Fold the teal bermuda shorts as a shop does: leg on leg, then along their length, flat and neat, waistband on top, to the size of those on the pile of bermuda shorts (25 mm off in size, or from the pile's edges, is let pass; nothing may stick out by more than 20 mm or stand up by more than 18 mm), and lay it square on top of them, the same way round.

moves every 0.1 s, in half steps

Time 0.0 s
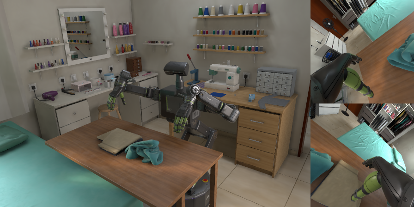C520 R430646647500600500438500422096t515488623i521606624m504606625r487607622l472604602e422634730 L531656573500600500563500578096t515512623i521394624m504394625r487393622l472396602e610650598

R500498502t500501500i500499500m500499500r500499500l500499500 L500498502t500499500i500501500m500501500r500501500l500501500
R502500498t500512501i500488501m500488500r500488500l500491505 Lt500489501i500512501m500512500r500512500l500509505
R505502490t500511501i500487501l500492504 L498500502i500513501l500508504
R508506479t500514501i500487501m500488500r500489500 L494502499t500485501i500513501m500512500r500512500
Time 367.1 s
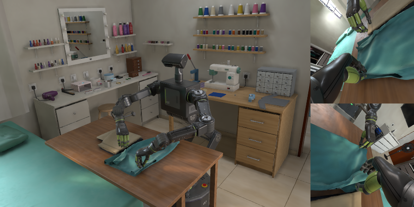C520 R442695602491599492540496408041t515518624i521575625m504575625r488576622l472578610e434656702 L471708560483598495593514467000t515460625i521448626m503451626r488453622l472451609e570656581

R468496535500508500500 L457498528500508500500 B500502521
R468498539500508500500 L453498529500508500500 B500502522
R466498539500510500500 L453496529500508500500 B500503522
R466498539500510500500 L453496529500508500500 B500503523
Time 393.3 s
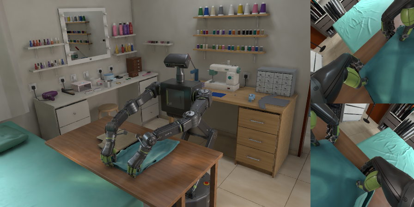C520 R426713575514599502463507407023t515527625i521563626m504567625r488562622l472568609e450657670 L461714551500599514582492557021t515473625i521438626m504435625r487436622l473429610e549653592

R505502513t500506500i500493500m500495500r500494499l500495500 L508498505t500495500i500507499m500505500r500505500l500505500e500494496
Rt500507500i500493500m500494500r500494500l500494500 L506498505t499495500i500507500m500505500r500505500l500505500
R503502510502500498500i500493500r500495500l500494500 L505498507t499494500i500506500m500506500r500505500l500506500
R503502510t500508499i500491499m500494499r500495500l500494500 L507500507t499493499i500507499m500506499r500505500l500506500
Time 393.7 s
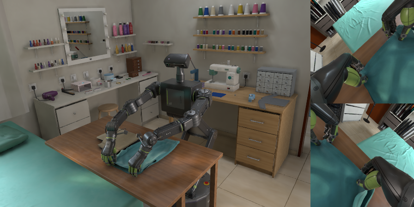C520 R427713576514599503463508407014t515531626i521557627m504563626r488555622l472561609e449658671 L462714551500599514582492557011t515469625i521444626m504441626r487443622l472435610e550651591

R503504510t500504499i500491498m500493499r500494499l500494500 L508498505502500498500t500493499i500508498m500506499r500505500l500506500
R501504510i500491498m500493499r500494500l500494500 L506500505t500493499m500506499r500505500l500506500
R501502510m500494499r500494500l500494500 L504500504t500493499i499507498m500505500r500506500l500506500
Rt499502499m500494499l501494500 Lt500498499i499502499m500506500r500506500l500506500
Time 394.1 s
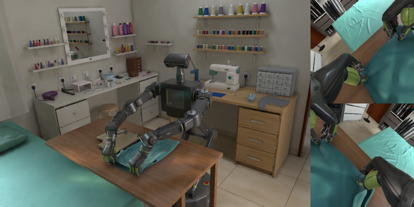C520 R427713577515599503463508407006t516532625i522550625m504558626r487549622l472553610e447659672 L463713552500599515582491557006t515467625i522447626m504445626r487449622l472442610e551651591

Ri499497499m500494499 Lm500506499l500506499
Rm500494499 Lm500507499l500506499
Rm500494499 Lt500488497i499507498m501503498l500505500
Rm500494499 Lt501477493i499512496m501505497
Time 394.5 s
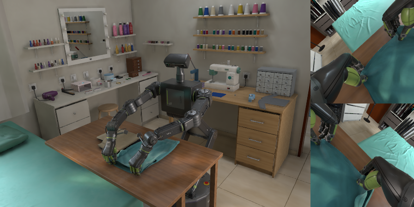C520 R427713577515599503463508407004t516532625i521549625m504554626r488547622l473549610e447659672 L463713552500599515582491557004t516467625i521447626m504449627r487453622l472450609e551651591

Ri500499499m500493499 Lt503468487i498517493m501507495
Rt500507499i500497499m501498499 Lt503468486i498518492m501509495
Rt501518494i499491496m501495497
Rt502529489i498486493m501493495 Li500519492
